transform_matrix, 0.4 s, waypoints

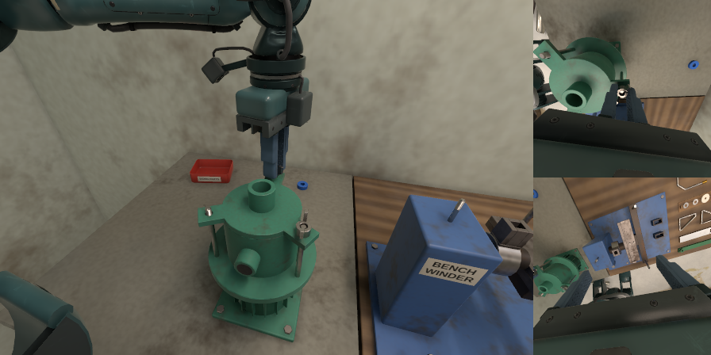R 422 -201 382, 0 0 -100, 0 -100 0, 110. L 402 131 231, 1 -1 -100, 98 -18 1, 16. Base. Head 21 34. Camera 111 32 418, 77 30 -57, 36 -93 0
right matrix: 1.000 -0.001 0.000 0.422 -0.001 -1.000 0.000 -0.201 0.000 0.000 -1.000 0.382; gripper: 0.110
left matrix: 0.181 0.983 0.008 0.402 0.983 -0.181 -0.007 0.131 -0.005 0.009 -1.000 0.231; gripper: 0.016
base: 0.000 0.000 0.000
head: 0.369 0.601

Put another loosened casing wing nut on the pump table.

right matrix: 1.000 -0.001 0.000 0.422 -0.001 -1.000 0.000 -0.201 0.000 0.000 -1.000 0.381
left matrix: 0.189 0.982 0.007 0.403 0.982 -0.189 -0.007 0.131 -0.005 0.009 -1.000 0.244; gripper: 0.000
